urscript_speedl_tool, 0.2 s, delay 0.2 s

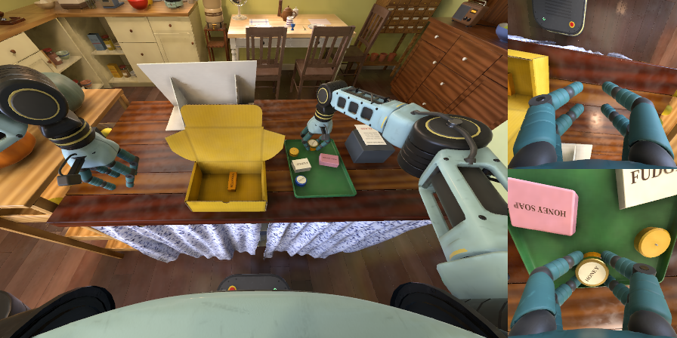R 241 502 493, 1 100 0, -100 1 4, 23, tips 19 -20 130, 19 19 130, -19 20 130, -19 -21 130. L -332 357 233, -2 100 0, -98 -2 -17, 25, tips 19 21 131, 19 -21 131, -19 -21 131, -19 21 131. Base. Head -1 54. Camera 1425, 0 81 59, 100 0 0

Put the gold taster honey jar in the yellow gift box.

speedl(in_tool([0.003, 0.002, -0.116, 0.00, 0.00, 0.00]), a=5) # right
rq_move(237) # right
set_thumb([0.000, 0.000, 0.000]) # right
set_index([0.000, 0.000, 0.000]) # right
set_middle([0.000, 0.000, 0.000]) # right
set_ring([0.000, 0.000, 0.000]) # right
speedl(in_tool([0.000, 0.000, 0.000, 0.00, 0.00, 0.00]), a=5) # left
rq_move(197) # left
set_thumb([0.000, 0.000, 0.000]) # left
set_index([0.000, 0.000, 0.000]) # left
set_middle([0.000, 0.000, 0.000]) # left
set_ring([0.000, 0.000, 0.000]) # left
set_base([0.000, 0.000, 0.00])
set_head([0.00, 0.00])
